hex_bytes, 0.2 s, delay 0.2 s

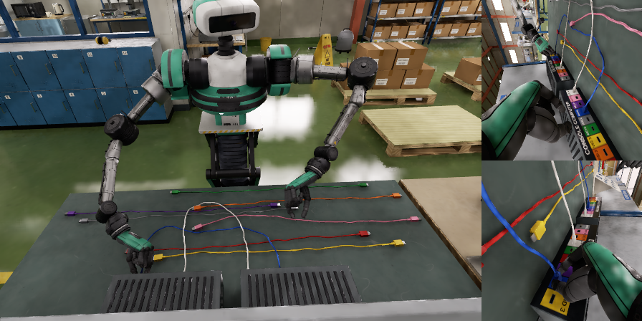R -334 750 446, 2 69 -72, 100 4 7, 3, tips 18 34 124, 16 59 126, 7 45 62, -10 43 56, -22 42 51. L 163 641 580, 0 64 -77, 100 0 1, 9, tips 15 -30 124, 15 -64 125, 7 -43 74, -10 -40 66, -22 -39 60. Base. Camera 795, -2 59 81, 100 3 0

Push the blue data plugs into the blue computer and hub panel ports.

7EB7FB80B8017FB7A3FFF812805809800800800800800800800800800800800800800800800800800800E8C800800800800800800800800800800800800800800800800800800
